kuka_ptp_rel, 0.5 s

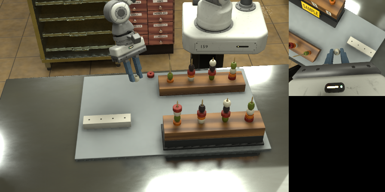R joints 40 28 101 29 50 81, 532 -292 1045, 29 24 -93, 65 -76 1, 21. Torso joints 554. Camera 1651 -162 1930, -75 -7 -65, -6 100 -4

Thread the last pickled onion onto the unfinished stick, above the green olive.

PTP_REL {A1 0.22, A2 -9.99, A3 12.00, A4 -1.97, A5 4.47, A6 -16.07}
GRIP(18.9)
